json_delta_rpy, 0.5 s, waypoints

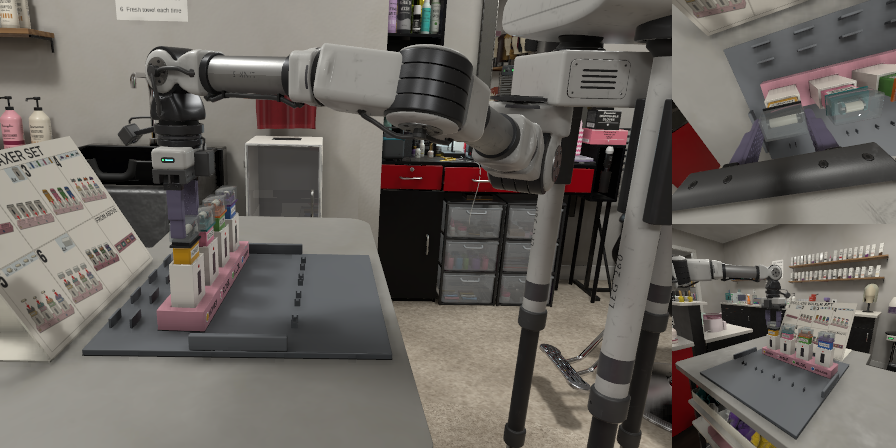R 793 108 167, 0 0 -100, -6 -100 0, 55. Base. Camera 589 871 379, -3 -96 -26, -100 3 2

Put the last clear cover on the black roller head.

{"arm": {"position": {"x": 0.0, "y": 0.0, "z": -7.0}, "grip": 0.59}}
